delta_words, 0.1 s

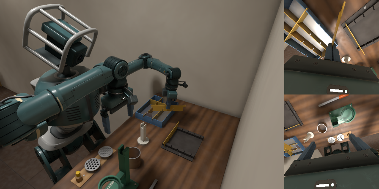R -79 434 538, 0 100 0, -60 0 -80, 110. L 153 615 895, -7 100 0, 8 1 -100, 2. Base. Camera 741, 0 51 86, 100 -1 0

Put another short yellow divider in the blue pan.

R right 0 L left 13 up 1 away 28 cw 9 close 2 B500500500
